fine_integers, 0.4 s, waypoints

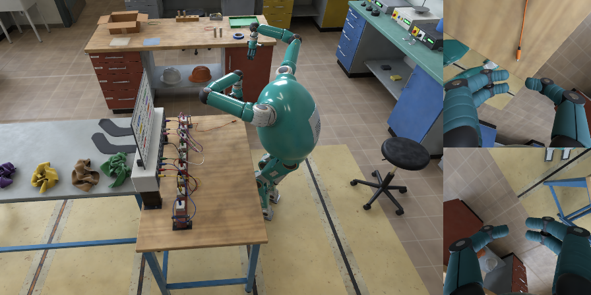R 395 -491 276, 1 0 -100, 1 100 0, 25, tips 0 -21 130, 12 20 130, -12 20 131. L 332 -60 138, 0 0 -100, 88 -47 0, 24, tips 0 21 129, 12 -20 130, -12 -20 130. Base. Camera -272 1408 1300, 31 -64 -70, -90 -43 -1
39455,-49139,27581,109,31355,-50,2451,0,-2140,12960,1152,2022,13005,-1152,2020,13057,33229,-5959,13826,-26947,-16084,-25,2352,0,2075,12905,1152,-1992,13037,-1151,-1981,13048,0,0,0

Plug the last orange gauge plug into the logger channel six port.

39472,-49118,27593,109,31356,-51,2503,0,-2138,12957,1152,1988,13000,-1152,2054,13047,34045,-5499,781,-27860,-14660,-103,2374,0,2114,12878,1151,-2042,13040,-1151,-1969,13014,2,-5,4
